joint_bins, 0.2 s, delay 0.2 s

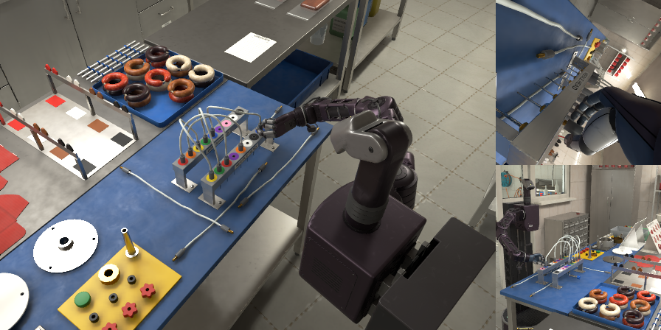R joints 78 58 -114 58 18 56 -22, 597 -312 120, 91 29 -28, -31 95 -4, 21, tips 12 23 104, 20 57 105, 5 56 105, -8 34 52, -18 33 49. Torso joints 744. Base. Camera -138 468 1077, 49 -48 -73, -70 -72 0

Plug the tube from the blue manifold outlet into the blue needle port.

130 128 130 129 128 128 131 65 128 128 128 128 128 128 128 128 128 128 128 128 128 128 128 128 128 128 128
